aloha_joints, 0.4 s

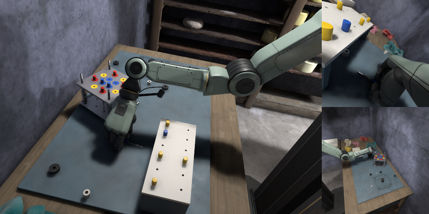R joints -7 35 58 35 -82 -74, 688 200 891, 0 0 -100, 19 98 0, 1, tips 22 40 128, 25 68 131, 8 52 89, -13 49 79. Torso joints 732. Base. Camera 547 664 1493, 5 -75 -66, -98 -17 12
[-0.123, 0.619, 1.009, 0.619, -1.432, -1.284, 0.01, 0.022, 0.040, 0.128, 0.025, 0.068, 0.131, 0.008, 0.052, 0.089, -0.013, 0.049, 0.079, 0.732, 0.000, 0.000, 0.000]

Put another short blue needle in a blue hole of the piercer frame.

[-0.123, 0.618, 1.050, 0.617, -1.465, -1.261, 0.00, 0.023, 0.045, 0.127, 0.026, 0.064, 0.129, 0.008, 0.052, 0.082, -0.013, 0.049, 0.073, 0.732, 0.000, 0.000, 0.000]
